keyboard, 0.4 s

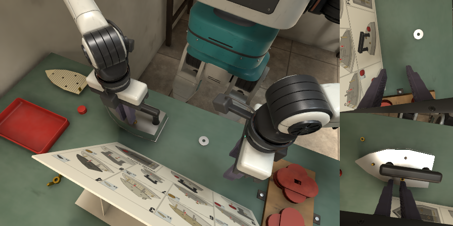R -101 504 288, 1 100 4, 91 0 -40, 15. L 167 466 142, -1 100 0, 40 0 92, 46. Base. Camera 580, 3 86 52, 100 -4 0

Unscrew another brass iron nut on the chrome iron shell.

R> d12 f2 s3
